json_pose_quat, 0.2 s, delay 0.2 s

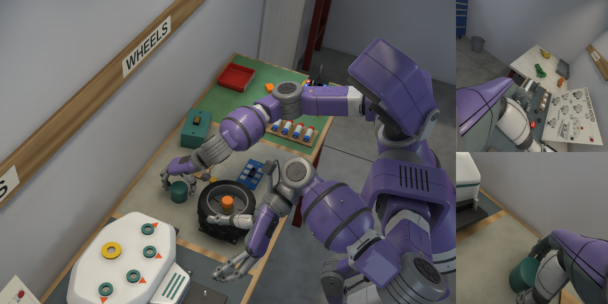R 641 11 900, 0 0 -100, 99 -12 0, 63, tips 15 8 124, 24 85 126, 6 86 125, -10 41 63. L 456 441 1249, 86 14 -49, 31 -91 28, 96, tips 15 12 123, 21 -106 124, 4 -106 125, -13 -107 122. Base. Camera 369 1076 2149, 9 -71 -70, -98 -19 7
{"right": {"position": [0.641, 0.011, 0.900], "rotation": [0.001, -0.750, -0.661, -0.001], "gripper": 0.063, "thumb": [0.015, 0.008, 0.124], "index": [0.024, 0.085, 0.126], "middle": [0.006, 0.086, 0.125], "ring": [-0.010, 0.041, 0.063]}, "left": {"position": [0.456, 0.441, 1.249], "rotation": [0.041, 0.839, 0.207, 0.501], "gripper": 0.096, "thumb": [0.015, 0.012, 0.123], "index": [0.021, -0.106, 0.124], "middle": [0.004, -0.106, 0.125], "ring": [-0.013, -0.107, 0.122]}, "base": [0.000, 0.000, 0.000]}

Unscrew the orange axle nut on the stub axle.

{"right": {"position": [0.640, 0.011, 0.959], "rotation": [0.001, -0.756, -0.655, 0.000], "gripper": 0.061, "thumb": [0.016, 0.009, 0.124], "index": [0.024, 0.084, 0.126], "middle": [0.006, 0.085, 0.125], "ring": [-0.010, 0.041, 0.066]}}
